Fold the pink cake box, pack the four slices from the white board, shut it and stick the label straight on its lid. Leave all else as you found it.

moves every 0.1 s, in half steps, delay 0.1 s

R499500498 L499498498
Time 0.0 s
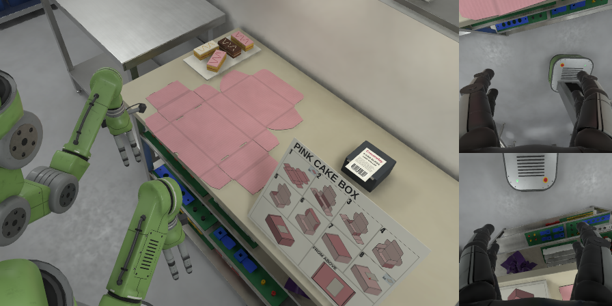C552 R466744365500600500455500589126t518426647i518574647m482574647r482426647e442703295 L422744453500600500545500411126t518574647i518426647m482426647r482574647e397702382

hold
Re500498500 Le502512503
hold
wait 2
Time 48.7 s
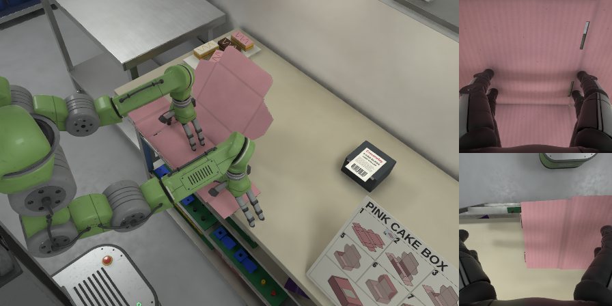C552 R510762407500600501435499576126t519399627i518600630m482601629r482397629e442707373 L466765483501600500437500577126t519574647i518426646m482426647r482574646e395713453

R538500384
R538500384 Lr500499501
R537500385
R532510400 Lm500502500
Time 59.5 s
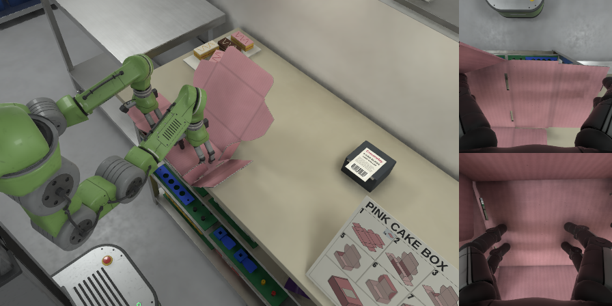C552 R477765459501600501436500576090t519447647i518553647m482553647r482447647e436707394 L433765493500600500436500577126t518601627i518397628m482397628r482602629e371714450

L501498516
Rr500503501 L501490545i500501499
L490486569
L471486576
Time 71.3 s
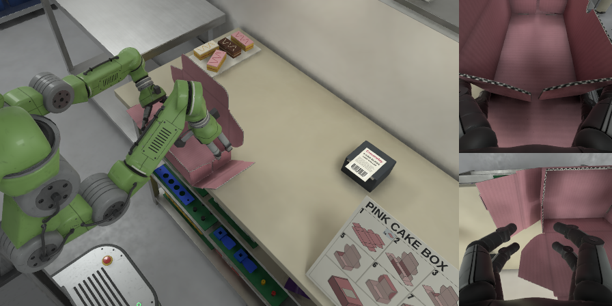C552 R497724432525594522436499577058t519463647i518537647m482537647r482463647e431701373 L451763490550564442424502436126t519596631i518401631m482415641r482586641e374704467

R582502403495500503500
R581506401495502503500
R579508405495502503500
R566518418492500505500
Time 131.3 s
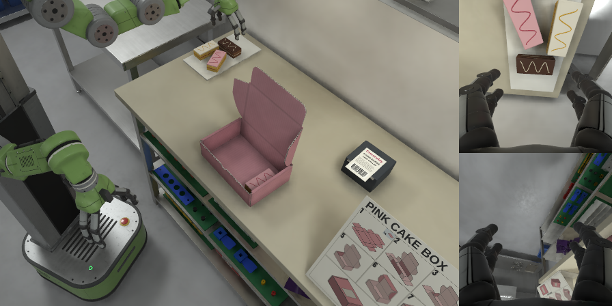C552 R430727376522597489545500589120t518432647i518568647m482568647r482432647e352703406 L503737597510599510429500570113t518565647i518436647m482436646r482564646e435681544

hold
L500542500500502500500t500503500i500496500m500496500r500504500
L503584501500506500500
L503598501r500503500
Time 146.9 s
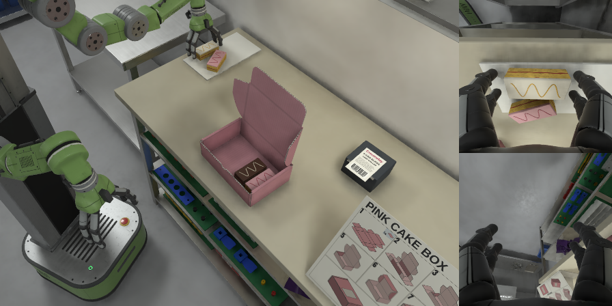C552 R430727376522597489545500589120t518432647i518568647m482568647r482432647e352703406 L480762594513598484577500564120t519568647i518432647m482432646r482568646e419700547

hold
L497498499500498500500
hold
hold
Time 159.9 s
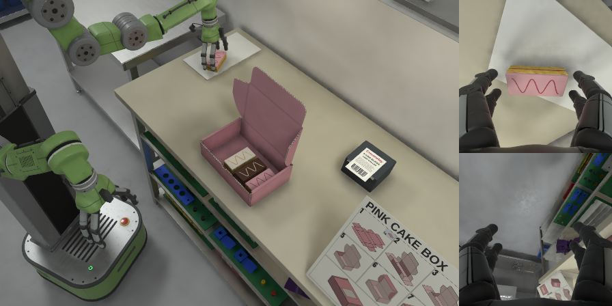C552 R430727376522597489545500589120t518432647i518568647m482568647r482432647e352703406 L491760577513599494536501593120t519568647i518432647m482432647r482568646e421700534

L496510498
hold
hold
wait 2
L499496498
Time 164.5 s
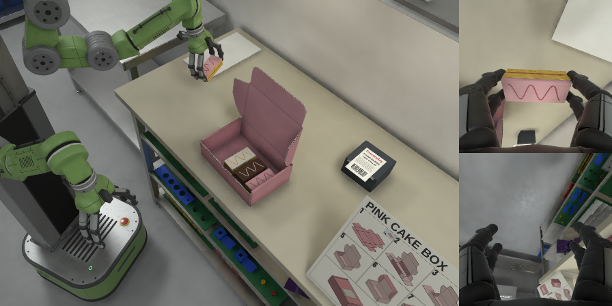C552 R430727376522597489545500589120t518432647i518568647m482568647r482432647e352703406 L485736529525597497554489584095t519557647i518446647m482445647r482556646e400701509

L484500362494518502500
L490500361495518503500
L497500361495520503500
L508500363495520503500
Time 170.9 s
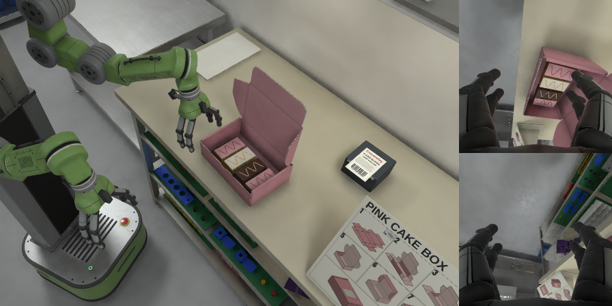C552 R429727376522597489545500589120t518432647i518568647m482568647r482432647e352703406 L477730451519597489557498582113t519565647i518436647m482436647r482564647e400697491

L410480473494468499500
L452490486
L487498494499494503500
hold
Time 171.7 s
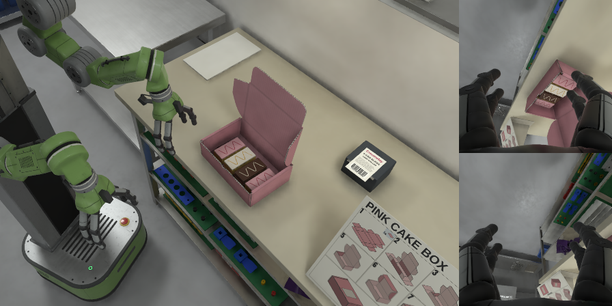C552 R430727376522597489545500589120t518432647i518568647m482568647r482432647e352703407 L466727448522597489544500590113t519565647i518436647m482436647r482564647e393700492

L497500502
hold
B502497504
B505491512
B509483522
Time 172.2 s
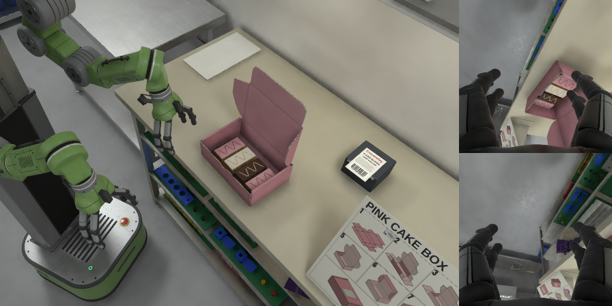C552 R430727376522597489544500590120t518432647i518568647m482568647r482432647e353703405 L466727448522597489543500590113t519565647i518436647m482436647r482564647e393700491

B512476532
B516469541
B520463550
B524458558
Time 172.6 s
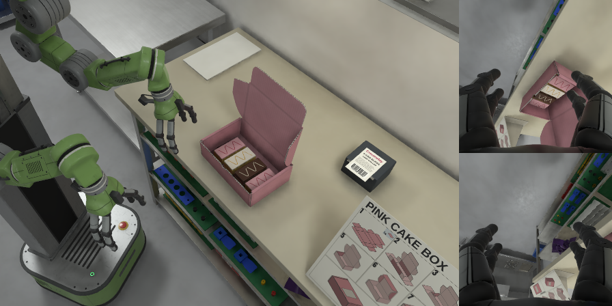C552 R439727374523597491535500594120t518432647i518568647m482568647r482432647e360703394 L467727449523597492535500594113t519565647i518436647m482436647r482564647e391700483

B527453565
B530449570
B532445576
B534442580
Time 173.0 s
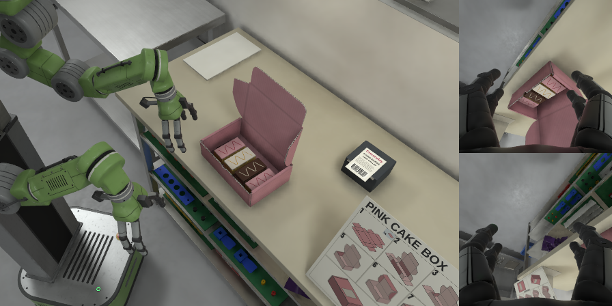C552 R457727372524597496517500599120t518432647i518568647m482568647r482432647e377703376 L470727451524597496516500599113t519565647i518436647m482436647r482564647e389700470

B535440584
B537439586
B538438587
B538437587
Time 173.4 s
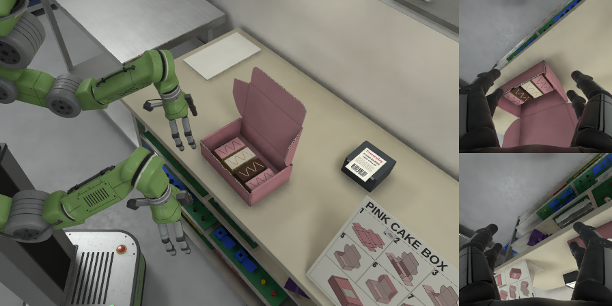C552 R479727374524597502493500600120t518432647i518568647m482568647r482432647e401703359 L473727454524597502492500600113t519565647i518436647m482436647r482564647e390700453

B536438585
B535440583
B534442580
B532445576
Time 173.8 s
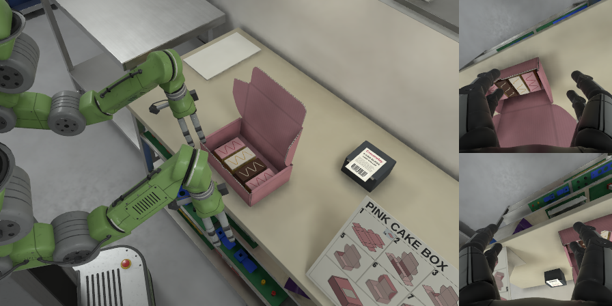C552 R501727382523597508469500595120t518432647i518568647m482568647r482432647e428703349 L476727458523597508469500595113t519565647i518436647m482436647r482564647e395700437

B529449570
B527454564
B524459557
B520464549
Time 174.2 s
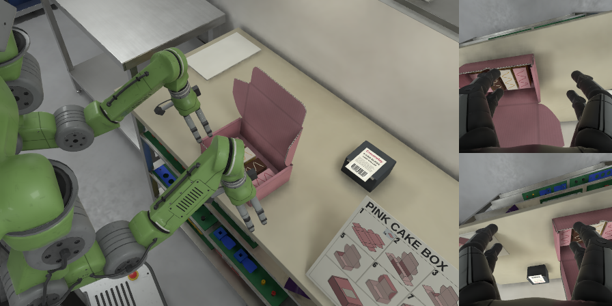C552 R517727392521597512451500587120t518432647i518568647m482568647r482432647e450703345 L478727462521597512451500587113t519565647i518436647m482436647r482564647e401700426

B516470541
B512476532
B508484522
B505491513
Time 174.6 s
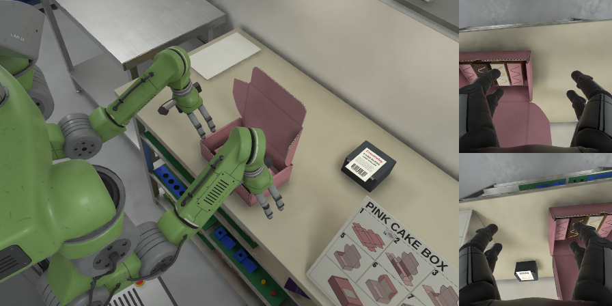C552 R525727399520597514442500581120t518432647i518568647m482568647r482432647e462703345 L478727464519597514441500581113t519565647i518436647m482436647r482564647e405700421

hold
hold
hold
hold
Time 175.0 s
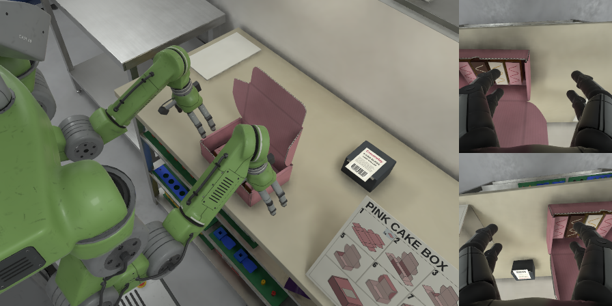C552 R525727400520597515441500580120t518432647i518568647m482568647r482432647e463703345 L478727465519597515440500580113t519565647i518436647m482436647r482564647e406700421

hold
hold
R509488511498492504500t500505500i500495500m500495500r500505500 L509488525498538504500t500494500i500503500m500504500r500495500e530504528
R517476522494486509500t500511500i500490500m500489500r500511500e538474532 L516478554496578508500t500488500i500509500m500509500r500490500e555496557
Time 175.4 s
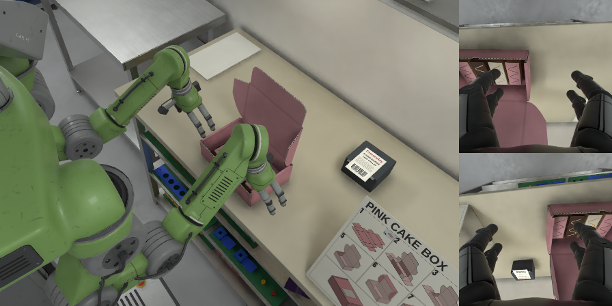C552 R525727400519597515440500580120t518432647i518568647m482568647r482432647e464702346 L478727465519597514442500581113t519565647i518436647m482436647r482564647e408701423

R523468531492482510500t500511500i500488500m500488500r500512500e551470545 L523470576496598508500t500488500i500510500m500511500r500488500
R525470534492482510500t500508500i500489500m500489500r500512500 L523472576496600508500t500492500i500510500m500511500r500488500
R525468534492480510500t500505500i500489500m500488500r500512500 L523472571496600508500t500495500i500510500m500511500r500488500
R524466532492480510500t500504500i500488500m500488500r500512500 L522472567496598508500i500510500m500511500r500488500
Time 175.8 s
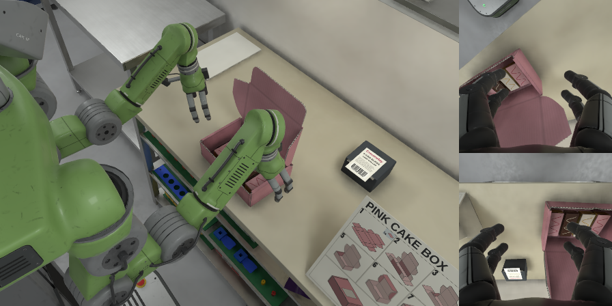C552 R530721407510599511431499572095t518444647i518555647m482555647r482446647e474694355 L483722479517598497507502600089t519552647i518447647m482448647r482551647e420692438

R523466531493482507500t500505500i500489500m500488500r500512500 L527470566497594507500t500495500i500510500m500511500r500488500
R521472529494486506500t500507500i500488500m500488500r500512500 L532472567496588505500t500493500i500510500m500511500r500488500
R519482526496490505500t500508500i500488500m500488500r500512500 L542482563498568504500t500492500i500511500m500511500r500488500
R517488522498494504500t500509500i500488500m500488500r500511500 L552490557499546503500t500492500i500511500m500510500r500495500
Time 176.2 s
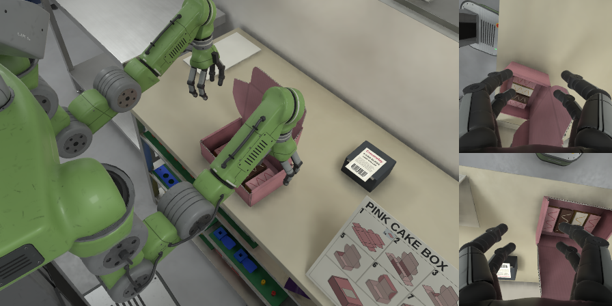C552 R535716414503600506423498563075t518451647i518541647m482540647r482460647e482684362 L489717494506599484566508575071t519546647i518459647m482461647r482537647e434677454

R517494522t500509500i500495500m500495500r500505500 L563498552503524501500t500492500i500505500m500505500r500495500
R517498522502498499500t500509500i500495500m500495500r500505500 L567502547t500489500i500506500m500504500
R510500512t500512500i500497500 L545504528t500497500i500506499m500506499r500493499
Rt500503499i500493499m500493499r500507499 L518500510t500490498i500519496m500518496r500483496
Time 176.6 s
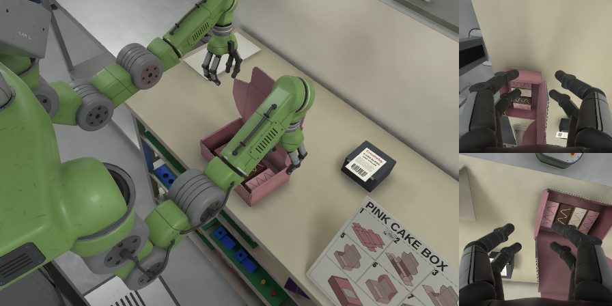C552 R539715419502600506421498561055t518462647i518533647m482532647r482468647e485682366 L501717505501599483577510563052t519535647i518467647m482468647r482531647e446673464

Rt500510498i500482496m500483496r500517496e502486499 Lt500497500i500501500m500501500r500501500e497466495
Rt500503500i500499500m500501500r500499500 Lt500497500r500504501
R498498497500500500500t500508499i500495499m500495499r500505499 Lr500509502
Rt500499501i500509502m500509502r500491502 Li500496500m500495500
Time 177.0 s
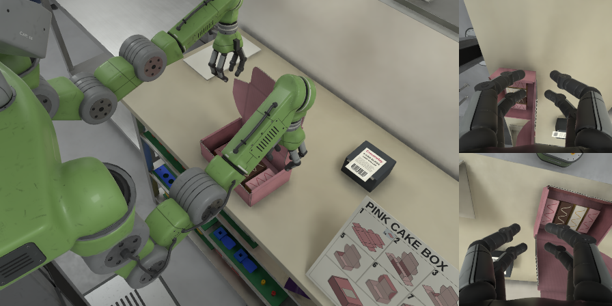C552 R539715419502600506421498561037t518471646i518523645m482524645r482476645e485682366 L502717505502599484576508564043t519531647i518472647m482473647r482528646e445669463

Lm500498500
hold
hold
L494498494
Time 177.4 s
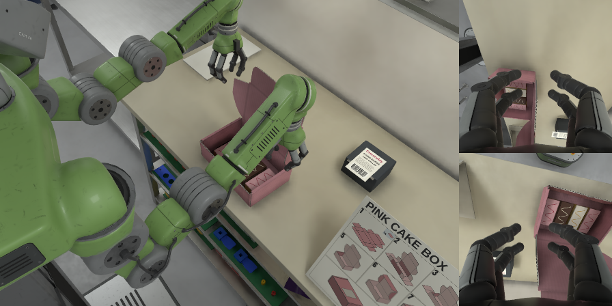C552 R539715419502600506421498562044t518470647i518530647m482530647r482470647e485682366 L503717505502599484576508564045t519531647i518469647m482470647r482530647e445669463

hold
hold
hold
hold
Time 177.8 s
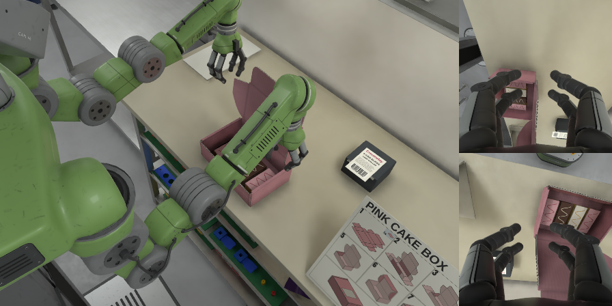C552 R539715419502600506421498561045t518470647i518530647m482530647r482470647e485682366 L502717505503599485576508564045t519531647i518469647m482470647r482530647e445669463

R514500515500492500500 L512498482
R530502531501486502500e532480527 L526498464500502500500
R537502542e536472533 L536498453
R536502543502496499500e532474534 L537500451
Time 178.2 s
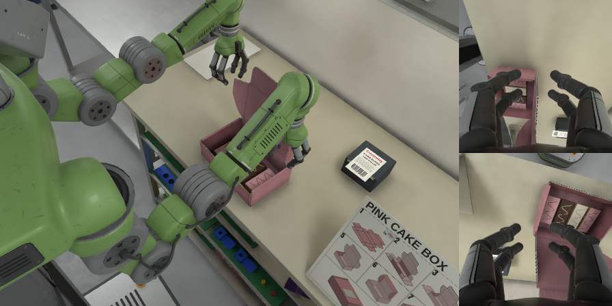C552 R543715423500600506418497557045t518470647i518530647m482530647r482470647e490678371 L506717501502599484577508564045t519531647i518469647m482470647r482530647e447668460

R532504546e533486538 L536500450e514498488
R529502543 L531496456
R516500528 L516496470
hold
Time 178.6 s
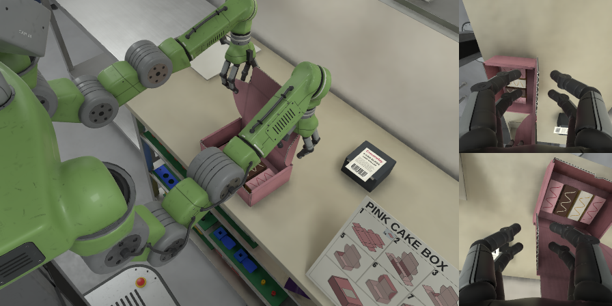C552 R550716432500600506417497556045t518470647i518530647m482530647r482470647e496675377 L513717492502599485577508564045t519531647i518469647m482470647r482530647e450668456

L497498495
hold
Rt500503500i500497500m500497500r500503500 Lt500497500i500503500m500503500r500497500
Rt500505500i500495500m500495500r500505500 Lt500495500i500505500m500505500r500495500
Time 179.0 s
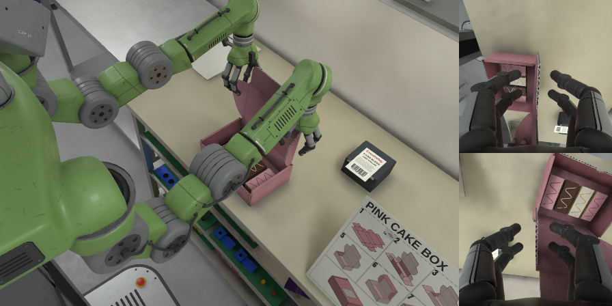C552 R550716433501600506417497556045t518470647i518530647m482530647r482470647e495675377 L514717492502599484577508564045t519531647i518469647m482470647r482530647e450668456

Rt500505500i500495500m500495500r500505500 Lt500495500m500505500r500495500
Rt500505500i500495500m500495500r500505500 Lt500495500i500505500m500505500r500495500
Rt500505500i500495500m500495500r500505500 Lt500495500i500505500m500505500r500495500
Rt500505500i500495500m500495500r500505500 Lt500495500i500505500m500505500r500495500
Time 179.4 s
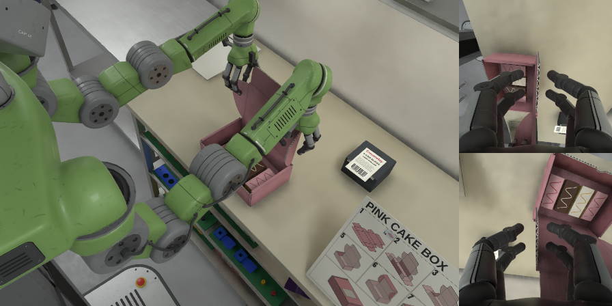C552 R550716433501600506417497556033t518476647i518525647m482525647r482475647e495675377 L514717492502599484577508564034t519524647i518475646m482475647r482525647e450668456

Rt500505500i500495500m500495500r500505500 Lt500495500i500505500m500505500r500495500
Rt500505500i500495500m500495500r500505500 Lt500495500i500505500m500505500r500495500
R499498498t500505500i500495500m500495500r500505500 Lt500495500i500505500m500505500r500495500
Rt500505500i500495500m500495500r500505500 Lt500495500i500505500m500505500r500495500
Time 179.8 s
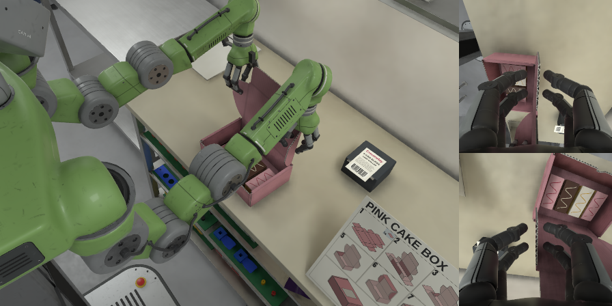C552 R550716433501600506417497556021t518482647i518519647m482519647r482481647e495675377 L514717492502599484577508564021t519518647i518481647m482481647r482519647e450668456

Rt500505500i500495500m500495500r500505500 Lt500495500i500505500m500505500r500495500
Rt500505500i500495500m500495500r500505500 Lt500495500i500505500m500505500r500495500
Rt500505500i500495500m500495500r500505500 Lt500495500i500505500m500505500r500495500
Rt500505500i500494500m500495500r500505500 Lt500495500i500505500m500505500r500495500
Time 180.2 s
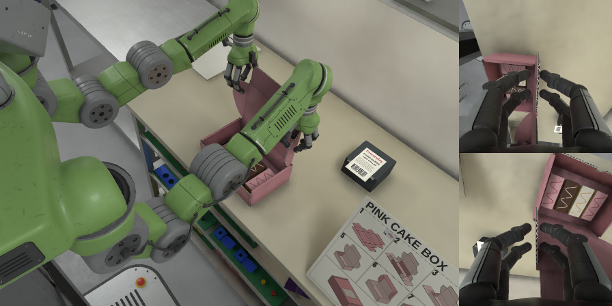C552 R550716433501600506417497556009t518488647i518513647m482513647r482487647e495675377 L514717492502599484577508564010t519512647i518486647m482487647r482513647e450668456

Rt500505500i500494500m500495500r500505500 Lt500495500i500505500m500505500r500495500
Rt500505500i500494500m500494500r500505500 Lt500501500i500505500m500505500r500495500
Rt500502500i500497500m500499500r500505500 Lt500502500i500505500m500505500r500495500
Rt500503498i500494497m500495497r500504498 Lt500499500i500503500m500503500r500497500
